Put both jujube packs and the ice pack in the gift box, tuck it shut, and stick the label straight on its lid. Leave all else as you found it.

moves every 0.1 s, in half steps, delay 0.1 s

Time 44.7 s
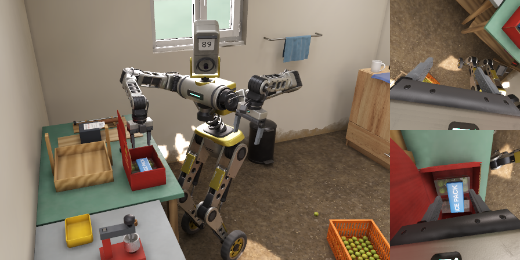C526 R439696620497600499586503551064e419634688 L553659562481598501434487574100e607621617

R503468510501462507500 L491530502500508521500
R503466510501462507500 L488532502501508520496
R503466510500464506500 L484534503501508520500
R503466510500464506500 L480536501500510521496
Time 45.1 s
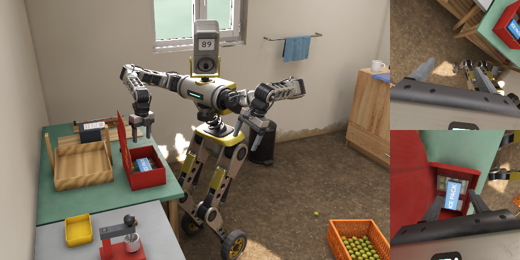C526 R440689622492600498568507573064e419630690 L550666562466594503442477578093e612629617

R503468510501464507500e502478512 L473538499500510521500
R502466512501462507494e503476513 L467540499500512521496
R493456516501464507500 L461540497500512521500
R482446525501464507500 L455540496498514520496
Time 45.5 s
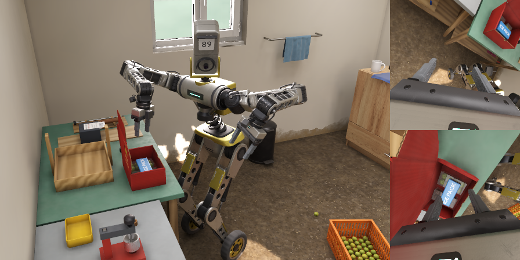C526 R440681625487599495545510589058e419625694 L544675562452588506453469582085e613635615

R468438537500466506494 L446538495498516520500
R461436543500466506500 L440538493498516520496
R461446535501466507494 L433534491497516518500
R470464523501464507500 L430532491497518518495
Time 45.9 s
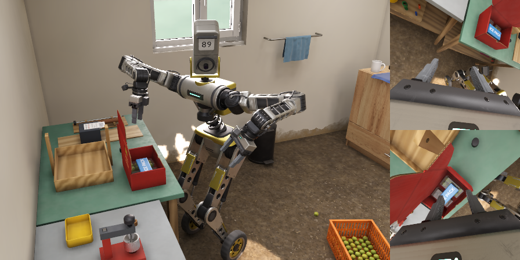C526 R433668632484598491520512597046e415622704 L531683560441580511468464588077e611643608

R475478513501464507500 L424528488496518517500
R479486510501464507500 L419524487496520517496
R481490508501464507500 L414518488494520515500
R482490507501464507500 L412516488493520514496
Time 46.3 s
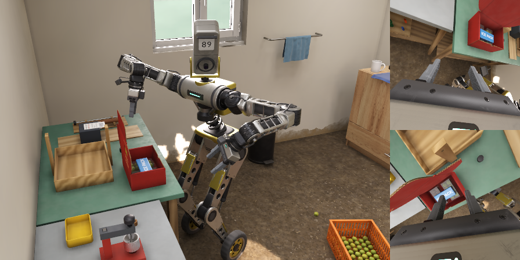C526 R428664635482598487493512599046e413622709 L514688558434573518486464592068e602655597

R480490507501464507497 L409510488493522514500
R480492507501462507500 L407504489490522513496
R480496507500462506500 L407500492489522512500
R482498507500464506500 L408496493489522512497
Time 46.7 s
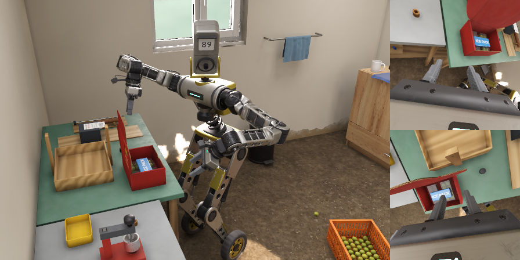C526 R424662636482597482465511593043e411624713 L494689555431568525505470595060e586669587

R482500507501464507500e491504521 L411492494491522511500
R481502505501462507500e491506521 L414488494489520509496
R481504505499462508500e491510521 L417484497488520507500
R481508505501464507500 L418482499488520507497
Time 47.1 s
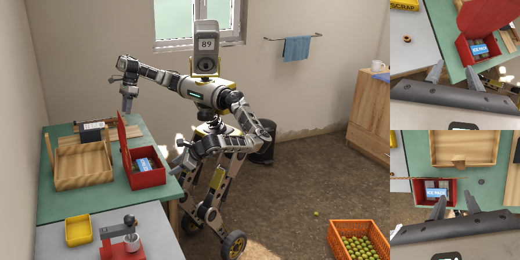C526 R420663638482596476441509580043e409626718 L475687554431565531522478595053e566673581

R483510504501464507500 L423480502487520506500
R483512504500464506500 L429480502485518507500
R483514504500462506500 L436478504487518506500
R481514505501462507500 L441478505488516505495
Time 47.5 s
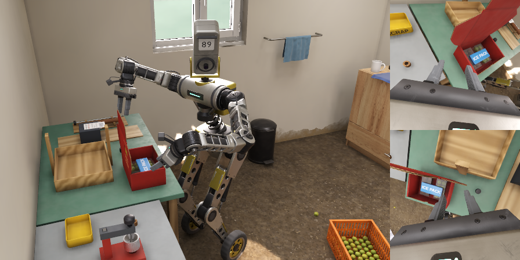C526 R416665638485595472421505561043e406630722 L460683555433565535537488592050e548671580

R483516504499464508500 L444478505488514505500
R484516506498464507500 L451480507488514505500
R485514504500470506500 L458480506490514503500
R488510502501476504500 L465484506490510503500
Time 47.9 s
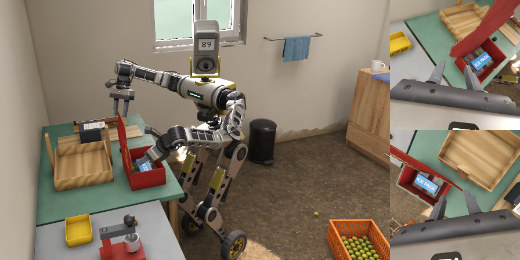C526 R412669640488594468408501539043e404634726 L449678556435566537547497588045e536666581

R493504501 L480490504494506502500
R498502501500496500500
hold
L500500500
R499502498 L497502500
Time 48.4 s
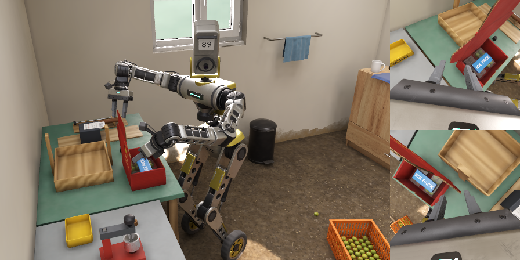C526 R412669640489594467406500533043e404635726 L447677556435567537549500587045e533664581

R498516494 L488512505
R497532487 L478522511
R496544483 L470532517
R494548484e497514490 L467536520500500500497
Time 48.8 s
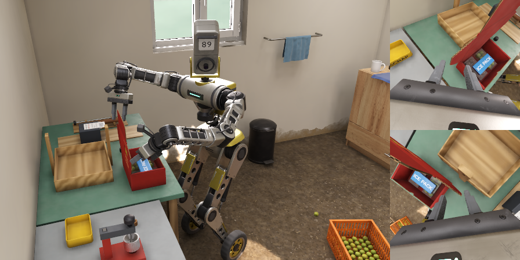C526 R411675637489594468406500533043e403637725 L443681558435567537549500587045e531666582

R494546484e498510491 L469534519
R494540487500500500494e498512491 L472528516500500500494
R495528491 L481520508
R500516494500500500494 L490512506500500500494
